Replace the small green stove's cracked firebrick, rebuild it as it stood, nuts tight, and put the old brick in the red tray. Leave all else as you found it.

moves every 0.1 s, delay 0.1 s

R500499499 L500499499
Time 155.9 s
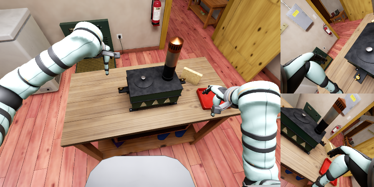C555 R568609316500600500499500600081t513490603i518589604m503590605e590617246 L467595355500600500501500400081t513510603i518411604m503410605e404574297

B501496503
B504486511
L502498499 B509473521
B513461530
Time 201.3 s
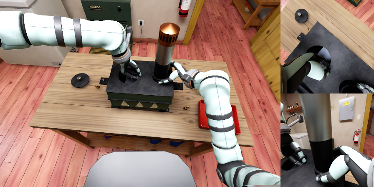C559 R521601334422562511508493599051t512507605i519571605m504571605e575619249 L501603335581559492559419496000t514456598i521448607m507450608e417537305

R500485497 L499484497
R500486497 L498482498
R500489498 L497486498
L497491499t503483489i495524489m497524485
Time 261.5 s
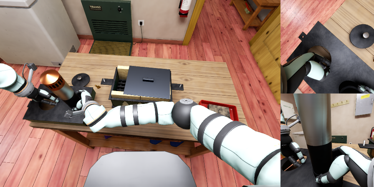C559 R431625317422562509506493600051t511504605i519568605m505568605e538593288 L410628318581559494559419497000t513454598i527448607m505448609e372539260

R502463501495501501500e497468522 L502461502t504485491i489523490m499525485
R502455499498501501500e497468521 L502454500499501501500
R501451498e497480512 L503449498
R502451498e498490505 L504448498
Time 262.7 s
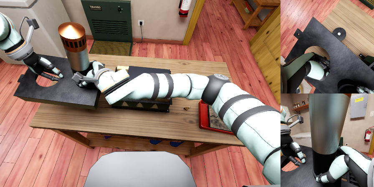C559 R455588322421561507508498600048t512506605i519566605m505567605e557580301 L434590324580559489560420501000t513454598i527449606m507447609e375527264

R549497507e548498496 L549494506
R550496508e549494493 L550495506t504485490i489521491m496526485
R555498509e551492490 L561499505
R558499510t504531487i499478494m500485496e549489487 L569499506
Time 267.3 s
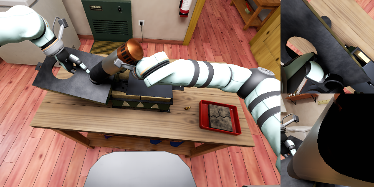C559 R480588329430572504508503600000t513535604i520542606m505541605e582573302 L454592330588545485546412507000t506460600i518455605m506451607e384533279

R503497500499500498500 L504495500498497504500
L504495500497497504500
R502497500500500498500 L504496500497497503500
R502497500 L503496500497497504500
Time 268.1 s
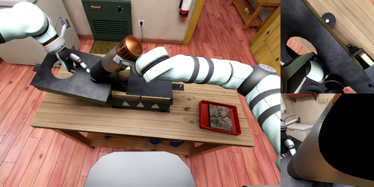C559 R480588330433574503508504600000t513535604i520542606m505541605e581571303 L454592331587546485549415518000t505460600i518455605m506452607e386533282

L504496499500498503500
hold
hold
hold
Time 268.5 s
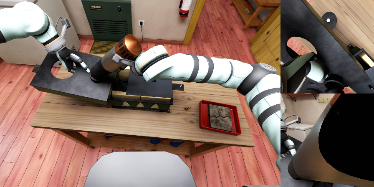C559 R480588330433575503508503600000t513535604i520542606m505541605e581570303 L454592331587546485549415520000t505460600i518455605m506452607e386532282

hold
hold
R502498498500500499500
L504496499500499502500
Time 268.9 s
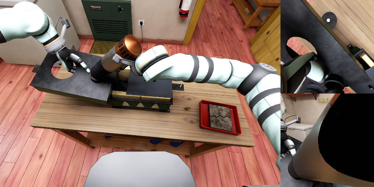C559 R480588330433575503508503600000t513535604i520542606m505541605e581570303 L454592331587546486548415520000t505460600i518456605m506451607e386532282

R501498499499500498500 L503497499499499502500
L503498499499499501500
R500498499500500497500 L502499499499499501500
R500498499500500496500 L502499498499498500500
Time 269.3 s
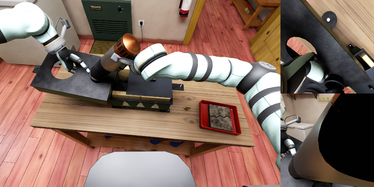C559 R480588331435576502508504600000t513535604i520542606m505541605e579569304 L453593331588545485547415522000t505460600i518456605m506451607e386533283

R500498499499500496500 L502499498498498500500
R500498499499500496500 L502499499498498500500
R499498499499500496500 L502500499498499500500
R499499499499500496500t499503499 L502500499498499500500
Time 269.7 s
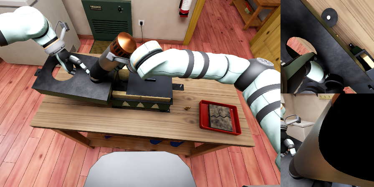C559 R479588331440580501508504600000t513535604i520542606m505541605e577566305 L453594332590541485543414526000t505460600i518456605m507451607e386535282

R499499499499501496500 L502500499498498500500
R499498499499500496500 L502499498498499500500
R500498499499500496500t500503499 L502499498498499500500
R500498499499500497500 L502499499
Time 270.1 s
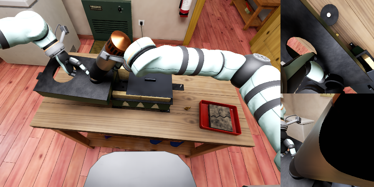C559 R477589331445584500508505599000t513535604i520542606m505541605e574564307 L452596332592536485539413530000t506460600i518456605m507451607e385537282

R500498499499500497500 L503499499499499501500
R501498499 L503498499499499501500
R501498499500500499500 L503497498499499502500
R502498498500500499500
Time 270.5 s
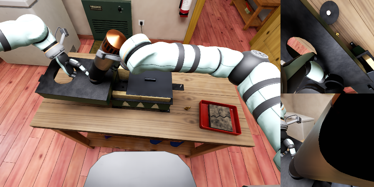C559 R477589332448585499509506599000t513535604i520542606m505541605e572563307 L451598332593533485537412531000t505460600i518456605m507452607e385538283

R502498498
hold
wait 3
R502498498500500499500
R502498498499500498500
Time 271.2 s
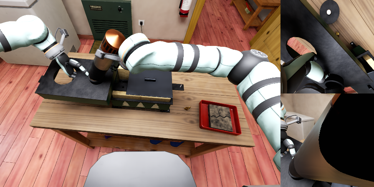C559 R477589332448586499509506599000t513535604i520542606m505541605e572563307 L451598332593533485536413532000t505460600i518456605m507452607e385539282

R502497498499500497500
R501496498499501496500t499503499
R501496498499501496500
R501496498499500495500
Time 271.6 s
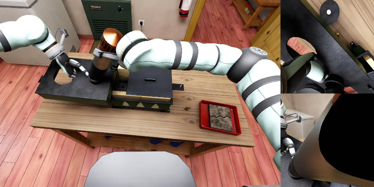C559 R476589332452588498509507599000t513535604i520542606m505541605e570561308 L451598332593533485536413532000t505460600i518456605m507452607e385539282

R500496498499500494500t500503499
R500496498499500494500
R501496499498500495500
R501496499498500495500
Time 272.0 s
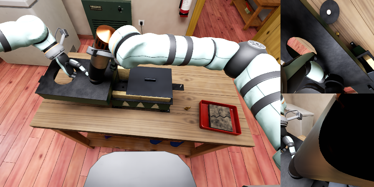C559 R476588332459591497510508599000t513535604i520542606m505541605e567557309 L451598332593533485536413532000t505460600i518456605m507452607e385539282

R500496498499500495500 L504495499
R501497498499500496500
R502497498499500497500
R502498498500500498500
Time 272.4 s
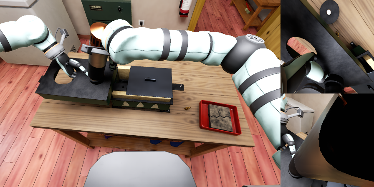C559 R476588332465594494510510599000t513535604i520542606m505541605e564554310 L451598332593533485536413532000t505460600i518456605m507452607e385539283

R502498498
hold
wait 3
R502497498500500499500
hold
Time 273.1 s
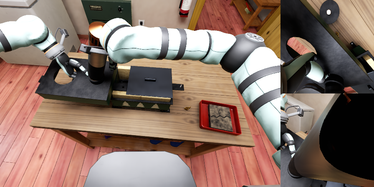C559 R476588332467594494511510599000t513535604i520542606m505541605e563553310 L451598332593533485536413532000t505460600i518456605m507452607e385539283

R501497498500500498500
R501496498499500497500
R501496498499500496500
R501495498499501495500
